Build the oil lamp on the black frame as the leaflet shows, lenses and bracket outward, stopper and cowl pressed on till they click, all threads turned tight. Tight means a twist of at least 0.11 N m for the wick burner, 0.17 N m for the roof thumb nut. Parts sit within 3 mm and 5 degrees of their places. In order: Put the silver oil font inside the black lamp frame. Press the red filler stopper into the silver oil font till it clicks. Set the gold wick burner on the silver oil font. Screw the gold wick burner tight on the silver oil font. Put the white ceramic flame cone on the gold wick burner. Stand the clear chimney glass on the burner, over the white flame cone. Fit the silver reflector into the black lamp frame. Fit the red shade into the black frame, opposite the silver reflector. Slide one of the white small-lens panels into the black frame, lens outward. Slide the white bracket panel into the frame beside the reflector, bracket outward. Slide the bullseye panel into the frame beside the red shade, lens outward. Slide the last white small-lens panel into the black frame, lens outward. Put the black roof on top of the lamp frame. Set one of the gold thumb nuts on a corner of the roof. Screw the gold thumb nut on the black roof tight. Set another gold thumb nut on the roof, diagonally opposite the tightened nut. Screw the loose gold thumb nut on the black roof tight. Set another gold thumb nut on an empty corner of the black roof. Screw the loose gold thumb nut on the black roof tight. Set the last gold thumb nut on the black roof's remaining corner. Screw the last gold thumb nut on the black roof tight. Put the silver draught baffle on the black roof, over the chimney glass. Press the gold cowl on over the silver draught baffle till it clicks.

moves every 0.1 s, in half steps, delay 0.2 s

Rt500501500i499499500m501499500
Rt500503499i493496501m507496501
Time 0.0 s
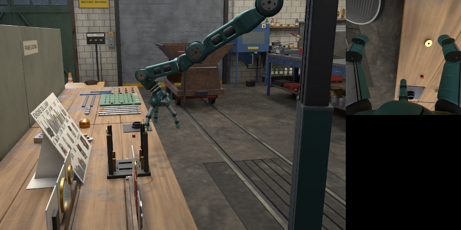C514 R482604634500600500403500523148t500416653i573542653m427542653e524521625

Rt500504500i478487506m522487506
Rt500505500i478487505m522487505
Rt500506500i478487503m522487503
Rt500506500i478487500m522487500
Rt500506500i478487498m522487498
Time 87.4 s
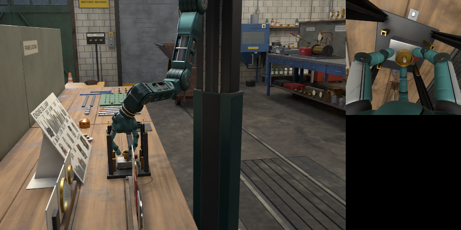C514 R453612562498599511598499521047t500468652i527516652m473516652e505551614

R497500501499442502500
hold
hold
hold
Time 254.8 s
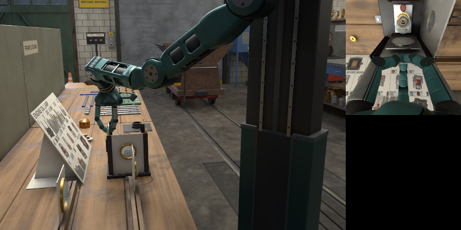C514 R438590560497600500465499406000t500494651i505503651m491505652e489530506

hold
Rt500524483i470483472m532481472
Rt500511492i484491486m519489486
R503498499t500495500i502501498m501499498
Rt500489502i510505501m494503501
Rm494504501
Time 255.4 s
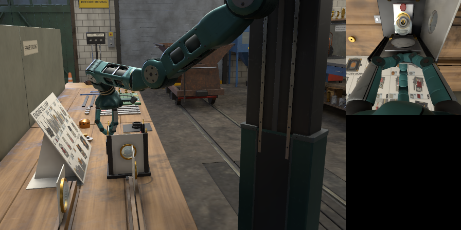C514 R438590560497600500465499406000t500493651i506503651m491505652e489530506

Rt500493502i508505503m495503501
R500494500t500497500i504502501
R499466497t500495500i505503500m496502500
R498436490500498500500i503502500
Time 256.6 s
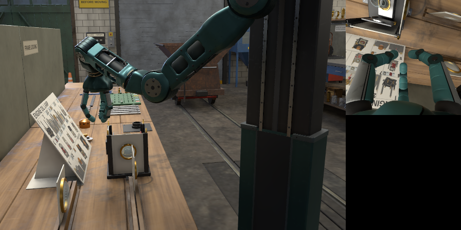C514 R433570530498600500493500400026t500479653i518510653m482511653e489540489

R479498381501462498500
R477502380501462498500
R475510379498460499500
R476516382498460499500
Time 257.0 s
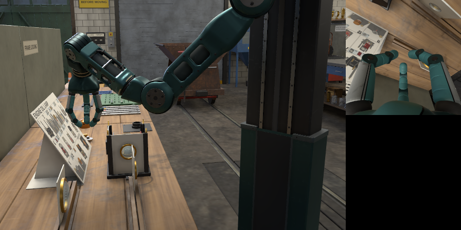C514 R429568504499600501522501402026t500479653i518510653m482511653e490544475

R478522383498462499500
R478524387498464499500
R479524399498466499500
R485520417500472500500
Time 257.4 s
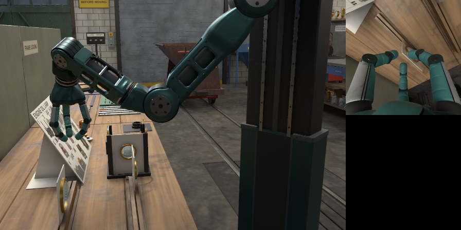C514 R424572478500600500550500413026t500479653i518510653m482511653e491545463

R491512452500486500500
hold
hold
hold
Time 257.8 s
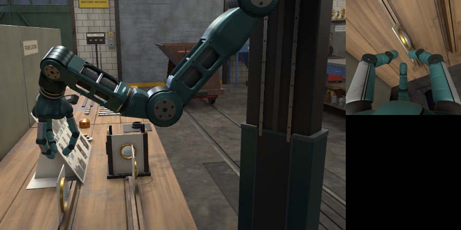C514 R421576463501600501563500422026t500479653i518510653m482511653e492545458

hold
hold
R498530499500498500500
R497560501
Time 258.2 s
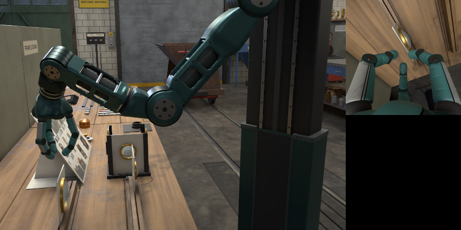C514 R421576463501600500563500422026t500479653i518510653m482511653e492545459

R499566502499498502500
R500556500
R502540501
R500526500
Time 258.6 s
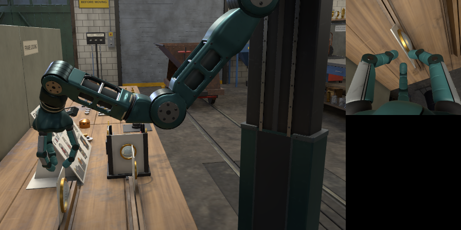C514 R421589463500600500564500423026t500479653i518510653m482511653e495548459

R500512500
hold
hold
hold
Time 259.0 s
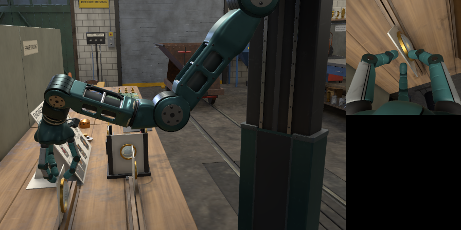C514 R421592463500600500564500423026t500479653i518510653m482511653e496549460

hold
Rt500505500i496497500m504497500
hold
Rt500505500i495497500m505497500
Rt500505500i495497500m505497500
Rt500505500i495497500m505497500
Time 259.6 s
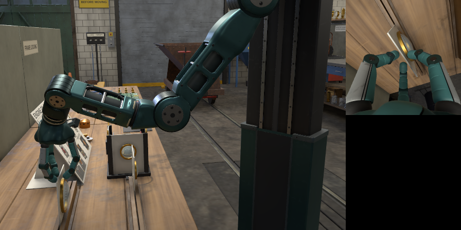C514 R421592463500600500564500423018t500483653i515509653m485509653e496549460

Rt500505500i495497500m505497500
Rt500505500i495497500m505497500
Rt500501500i499499499m506497500
Rm506496499
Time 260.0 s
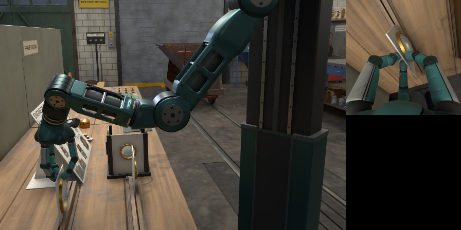C514 R421592463500600500564500423008t500488653i511507654m490506653e496549460

Rt500512493i482490489m515491489
Rt500523486i468482477m527484477
Rt500529479i459477463m534480464
Rm533481466
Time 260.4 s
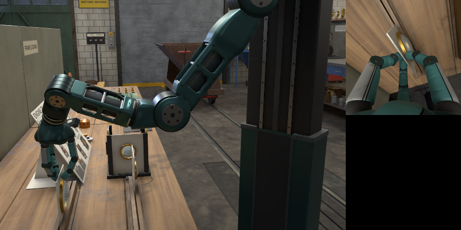C514 R421592463500600500564500423002t500492651i512507654m494503652e496549460

Rt500526481
Rm533481467
hold
hold
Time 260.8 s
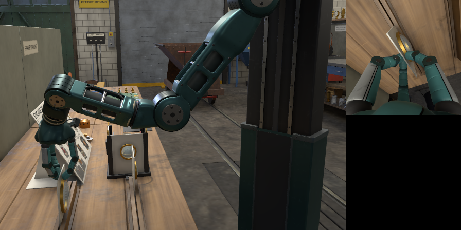C514 R422592464501600500564499423000t500494650i512507654m495503652e496549459

R496466500
R496432505
R496410524
R500412548499502502500
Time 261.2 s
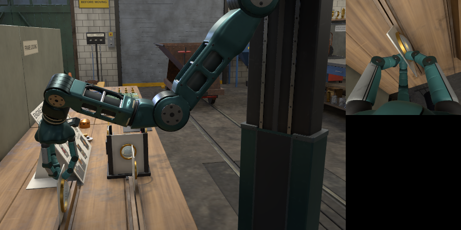C514 R421586464501600500564499423000t500494650i512507654m495503652e494548459

R502420573500502500500
R501428590500502500500
R503430597501502498500
R504430598
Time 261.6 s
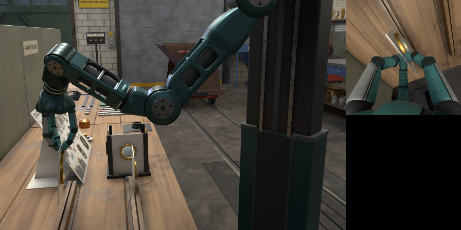C514 R421568478500600500563500422000t500495650i509505653m495503651e489543466

R504430598i463479464
R503432597501502498500
R503432597
R503434596501500498500
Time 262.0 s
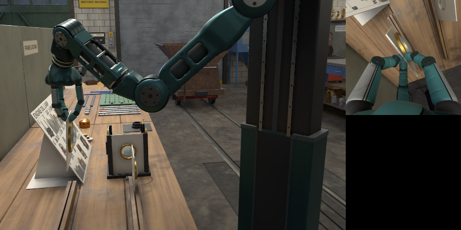C514 R421554500502600500562499422000t500495650i509505653m495503651e483536478

R504440585
R505450568503500499500
R503472538
hold
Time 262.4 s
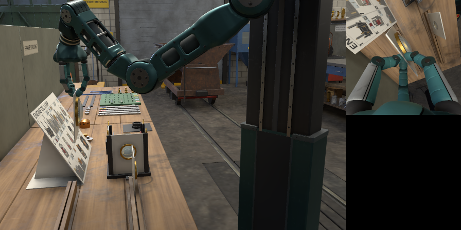C514 R421542517503600500562498422000t500495650i509505653m495503651e478527489

R501496498
hold
R501498498 B500500498
B500500489
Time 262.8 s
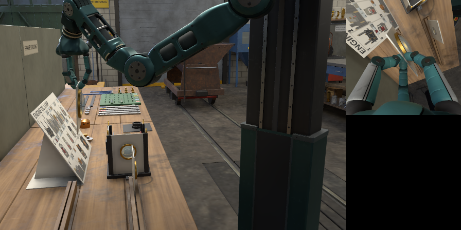C514 R421540520503600501562499422000t500495650i509505653m495503651e478526490

B500500475
R501498503 B500500465
B500500468
B500500484
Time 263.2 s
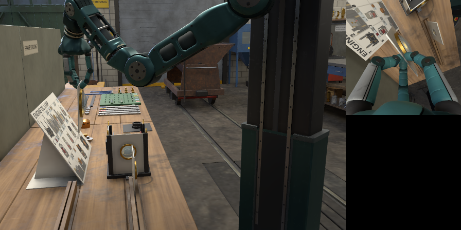C514 R424540527503600501558499419000t500495650i509505653m495503651e479526495

B494500498
R501496494 B484500505
B471500508
B460500511
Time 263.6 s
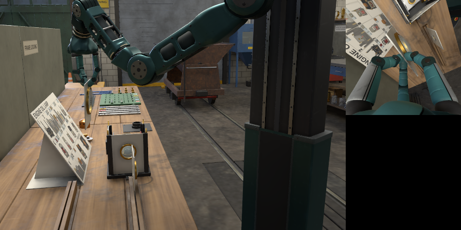C514 R426541534503600501554499416000t500495650i509505653m495503651e481526499

R511494509497500501500 B450499513
B444499514
B439499514
B437499514
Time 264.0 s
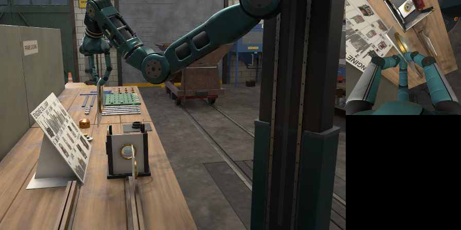C514 R439540542503600500557498418000t500495650i509505653m495503651e496525510

B438499514
B442499513
B447499512
B456500510
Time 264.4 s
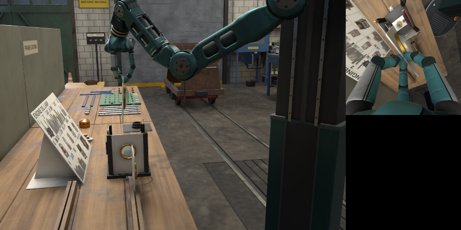C514 R457540555503600500561498421000t500495650i509505653m495503651e515526526

R497500497 B465500507
B477500506
B490500504
hold
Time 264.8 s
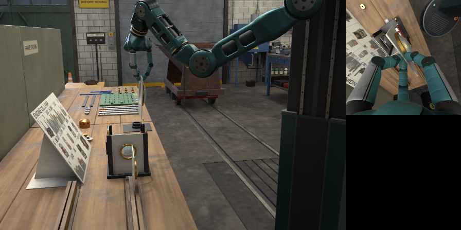C514 R469540565503600500563498422000t500495650i509505653m495503651e526526535

hold
hold
hold
hold
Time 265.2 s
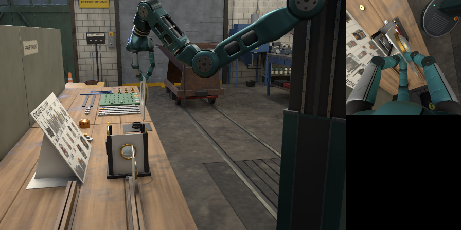C514 R469540564503600501563498423000t500495650i509505653m495503651e526526535

hold
hold
hold
hold
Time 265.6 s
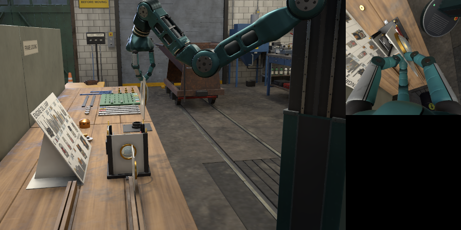C514 R470540564503600500563498423000t500495650i509505653m495503651e526526535

R503518503
R505536509
R504528506
hold
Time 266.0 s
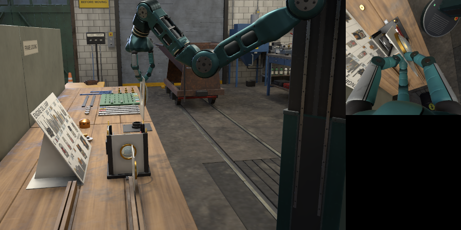C514 R470544565503600500563498423000t500495650i509505653m495503651e528528535

hold
hold
hold
hold
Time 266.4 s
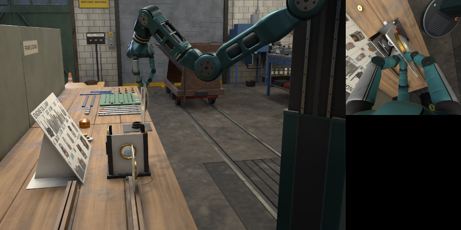C514 R469546565503600500563498423000t500495650i509505653m495503651e528529535

R502502496504504495500
R500508491509508491500
R500516489
R501520494505502498500
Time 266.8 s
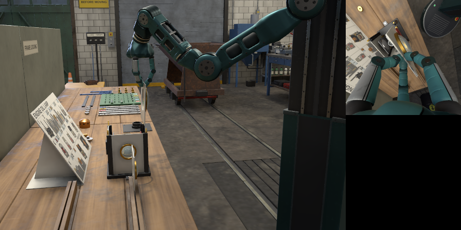C514 R470547564506600503561499421000t500495650i509505653m495503651e528528533

R503522499
R501518503
R501510503
R501502498
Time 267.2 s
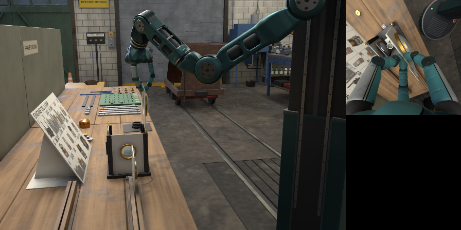C514 R470552564507600505560500420000t500495650i509505653m495503651e529531532

R502500495
R501500492
R501506503496500500500
R499510513490500498500
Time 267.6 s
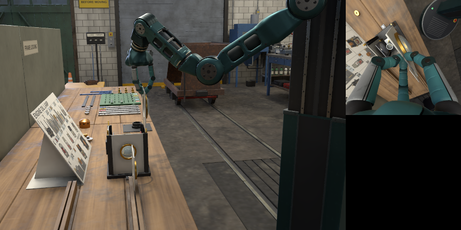C514 R470552563507600505560500420000t500495650i509505653m495503651e529531531

R501506513492500499500
R499500506
hold
hold
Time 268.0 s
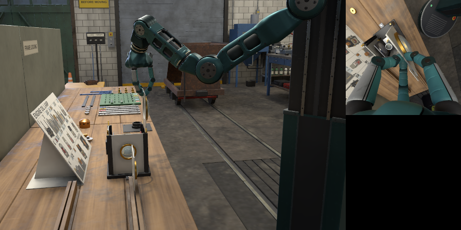C514 R470554565508600501560496420000t500495650i509505653m495503651e529531534

hold
hold
R502530501
R502562501
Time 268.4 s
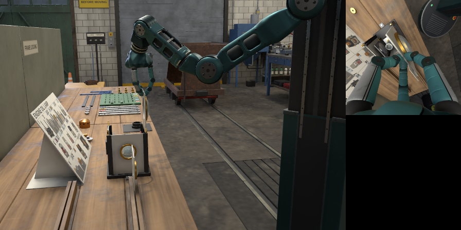C514 R469554565508600501560496420000t500495650i509505653m495503651e529531534

R500574500
R500574500
R500574500
R501572503
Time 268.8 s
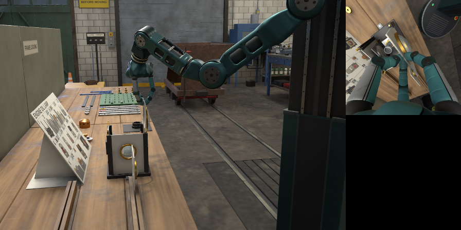C514 R469570565508600500560495420000t500495650i509505653m495503651e534536532

R501572503
R500568500
R500548500
R500526500
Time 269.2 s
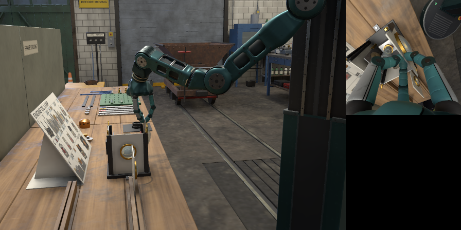C514 R469584565508600500560495420000t500495650i509505653m495503651e537540532

R502510501
hold
R501498498
hold
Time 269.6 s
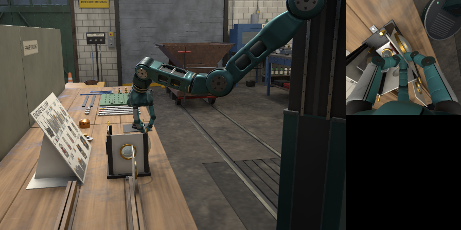C514 R469590565508600501560496420000t500495650i509505653m495503651e538541531

hold
R500498500
R500498500498500499500t500522484i466480469m530483471
Rt500510493i480488484m516491486
Rt500494500i498499496m498501498
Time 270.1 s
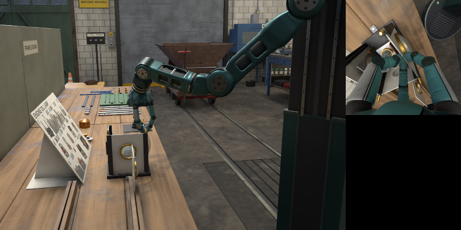C514 R469590565508600500560495420000t500495650i509505653m495503651e538541532

Rt500489502i506503499m490506501
Rt500490503i506504500m491505502
Rt500492503i506503501m492505503
Rt500497501i503501501m497502501
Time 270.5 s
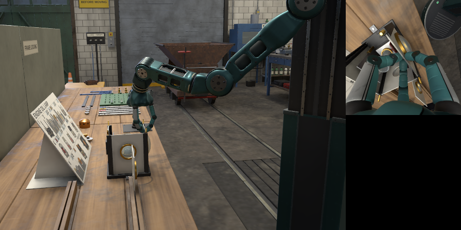C514 R469590565508600500560495420015t500484652i514508652m487508652e538540532

R501484494t500495500i504502500m495503500
R500458480
R497442457501498503500m497502500
R495440428
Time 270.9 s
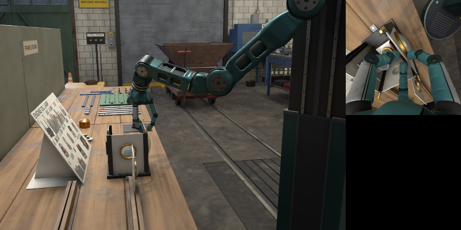C514 R469585564508600500560495420024t500479653i518510652m482510652e537540531

R492448405501500503500
R490454395500498504500
R490468390498498504500
R491482387499498502500
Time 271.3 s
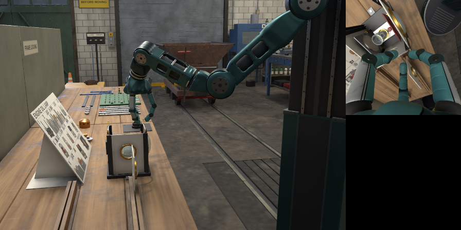C514 R468573545504600501562498421027t500478652i519511652m481511652e536541522

R491496387499498502500
R491510387498498504500
R493520394498498504500
R492524409500498504500
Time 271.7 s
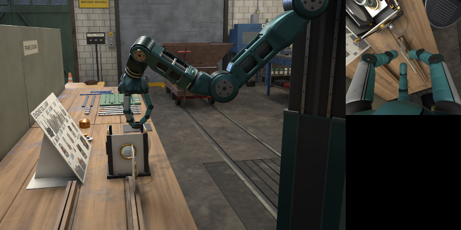C514 R466573517501600500563500422027t500478652i519511652m481511652e536542509

R495518438
R499508473
hold
hold
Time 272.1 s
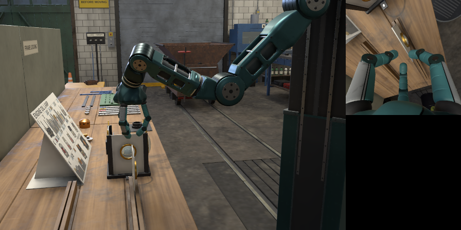C514 R465576505500600501563501423027t500478652i519511652m481511652e537542503

R499500502
R498506499
R496530500498498499500
R494556504
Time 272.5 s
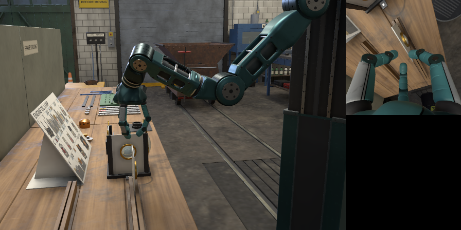C514 R465576506500600500563501423027t500478652i519511652m481511652e537542503

R496562505
R499556502
R502542501
R503526499
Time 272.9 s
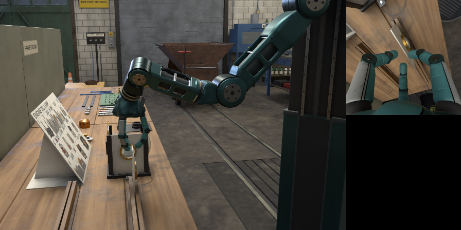C514 R464589506500600500564499423027t500478652i519511652m481511652e539544504

R500510500
R500502500
hold
hold
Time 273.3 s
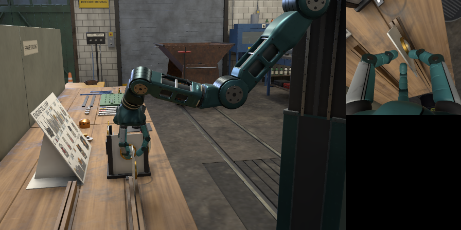C514 R465592506500600500564500423027t500478652i519511652m481511652e540545504

Rt500505500i496498500m504498500
hold
Rt500505500i496498500m504497500
Rt500505500i496498500m505497500
Rt500505500i496498500
Rt500505500i496498500m505497500
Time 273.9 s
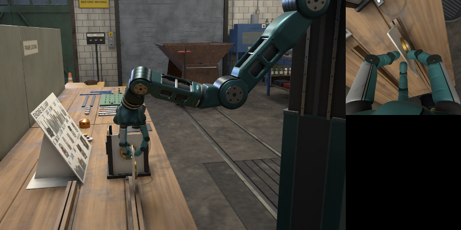C514 R465592506500600500564500423017t500484653i515509652m485509653e540545504

Rt500505500i496497500m505497500
Rt500505500i496497500m505497500
Rt500505500i498499500m505497500
Rt500501499i498499499m502499499
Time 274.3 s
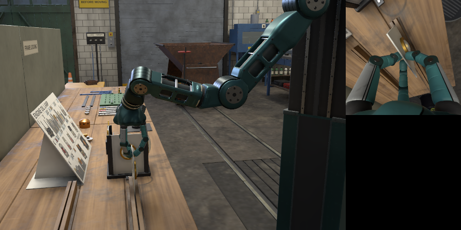C514 R465592506500600500564500423006t500490653i511506653m491505653e540545504

Rt500511493i483490489m515491489
Rt500522485i470483476m528484476
Rt500529478i463479465m534480466
Rt500527480i465480467
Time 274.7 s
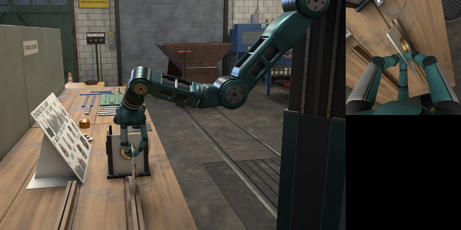C514 R465592506500600500564500423000t500493651i509505652m494503651e540545504

hold
Rm533481468
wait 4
R498496499
hold
R500498500
